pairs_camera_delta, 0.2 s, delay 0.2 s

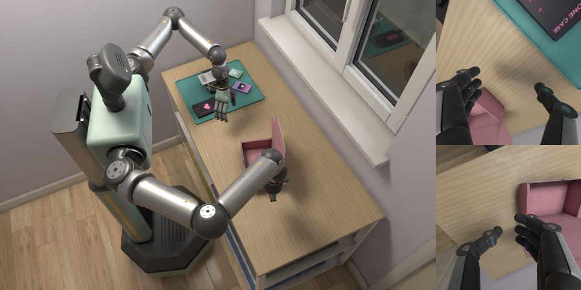R 205 174 1376, 5 37 93, -10 -92 38, 21, tips 0 -20 145, 23 19 146, 0 19 146, -23 19 147. L 49 -167 1698, 16 66 73, 52 -69 50, 96, tips 0 57 145, 23 -57 147, 0 -56 147, -23 -57 147. Base. Camera 2202, -7 -55 -83

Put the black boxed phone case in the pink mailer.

R: position x=+0 y=+0 z=+1 grip=+1 thumb thumb_x=+0 thumb_y=+0 thumb_z=+0 index index_x=+0 index_y=+0 index_z=+0 middle middle_x=+0 middle_y=+0 middle_z=+0 ring ring_x=+0 ring_y=+0 ring_z=+0 | L: position x=-75 y=-67 z=+68 rotation rx=+8.6 ry=+12.0 rz=+22.5 grip=+30 thumb thumb_x=+0 thumb_y=+18 thumb_z=+0 index index_x=+0 index_y=-15 index_z=+0 middle middle_x=+0 middle_y=-20 middle_z=-1 ring ring_x=+0 ring_y=-16 ring_z=+0 | base forward=+0 left=+0 turn_left=+0.0
